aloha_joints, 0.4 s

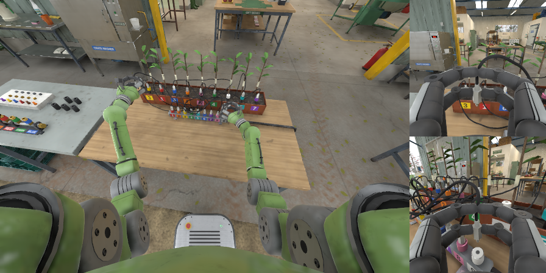R joints 6 9 24 55 104 -39 5, 753 -128 934, 89 46 1, 46 -89 0, 0, tips 19 -7 129, 18 6 130, -18 11 128, -18 -13 128. L joints 23 4 47 62 65 -39 49, 756 359 1105, 100 -7 1, -7 -100 -3, 0, tips 18 6 129, 18 -6 131, -18 -12 129, -18 12 127. Torso joints 684. Base. Head 0 55. Camera 106 0 1520, 57 0 -82, 0 -100 0
[0.400, 0.064, 0.812, 1.080, 1.136, -0.683, 0.857, 0.00, 0.018, 0.006, 0.129, 0.018, -0.006, 0.131, -0.018, -0.012, 0.129, -0.018, 0.012, 0.127, 0.103, 0.150, 0.422, 0.959, 1.819, -0.677, 0.091, 0.00, 0.019, -0.007, 0.129, 0.018, 0.006, 0.130, -0.018, 0.011, 0.128, -0.018, -0.013, 0.128, 0.684, 0.000, 0.000, 0.000, 0.001, 0.958]

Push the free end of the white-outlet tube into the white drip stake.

[0.397, 0.062, 0.810, 1.079, 1.119, -0.644, 0.859, 0.00, 0.018, -0.016, 0.108, 0.018, 0.029, 0.094, -0.018, 0.023, 0.098, -0.018, -0.022, 0.100, 0.101, 0.165, 0.399, 0.948, 1.838, -0.670, 0.056, 0.00, 0.018, 0.016, 0.108, 0.018, -0.029, 0.095, -0.018, -0.022, 0.100, -0.018, 0.021, 0.100, 0.684, 0.000, 0.000, 0.000, 0.001, 0.959]
